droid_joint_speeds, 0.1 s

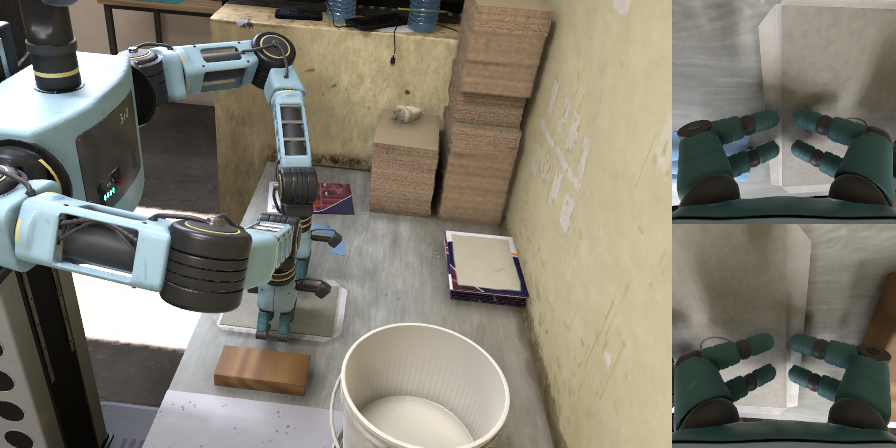R joints 91 14 -117 102 -95 60 -1, 378 9 762, 0 6 -100, 0 -100 -6, 12, tips 19 -16 109, 19 12 107, -19 12 107, -19 -16 109. L joints 95 45 -123 117 -100 59 -17, 383 152 760, -1 -6 -100, 0 -100 6, 11, tips 19 16 109, 19 -12 107, -19 -12 107, -19 15 109. Torso joints 640. Base. Camera 517 -799 1528, -5 84 -54, 99 10 6

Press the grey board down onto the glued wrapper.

[0.04, -0.10, -0.01, -0.06, 0.03, 0.15, 0.04, 0.87, 0.000, 0.000, 0.000, 0.000, 0.000, 0.000, 0.000, 0.000, 0.000, 0.000, 0.000, 0.000, 0.01, -0.07, 0.01, -0.05, -0.03, 0.11, 0.05, 0.87, 0.000, 0.000, 0.000, 0.000, 0.000, 0.000, 0.000, 0.000, 0.000, 0.000, 0.000, 0.000, 0.000, 0.000, 0.000, 0.00]
